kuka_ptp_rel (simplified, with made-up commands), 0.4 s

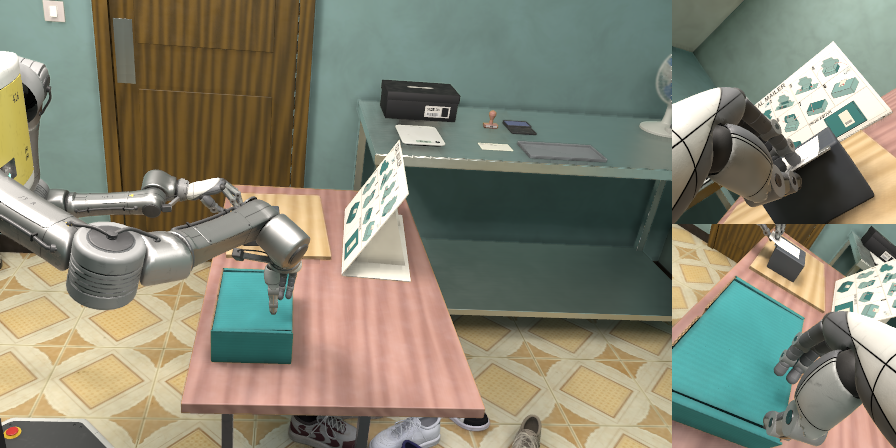R joints 65 44 -67 88 100 -55 -37, 666 -97 150, -5 0 -100, 11 99 0, 40, tips 14 23 134, 25 78 136, 6 79 136, -11 79 131. L joints -16 18 3 111 3 -14 17, 542 435 96, 71 5 -70, -70 -6 -71, 6, tips 16 -37 135, 25 -59 136, 6 -60 136, -12 -59 131. Torso joints 809. Base. Camera 666 -1244 922, 9 89 -45, 99 -6 8

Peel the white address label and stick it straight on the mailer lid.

R: PTP_REL {A1 -0.01, A2 0.09, A3 -0.01, A4 0.19, A5 -0.05, A6 0.05, A7 0.11}
R: GRIP(39.1)
L: PTP_REL {A1 1.28, A2 1.99, A3 0.51, A4 4.50, A5 0.20, A6 -5.82, A7 1.86}
L: GRIP(0.0)
L: SET_thumb({thumb_x 1.2, thumb_y -7.5, thumb_z -2.7})
L: SET_index({index_x -1.1, index_y 6.0, index_z -2.5})
L: SET_middle({middle_x 0.0, middle_y 2.4, middle_z -0.7})
L: SET_ring({ring_x 0.0, ring_y 1.6, ring_z 0.0})
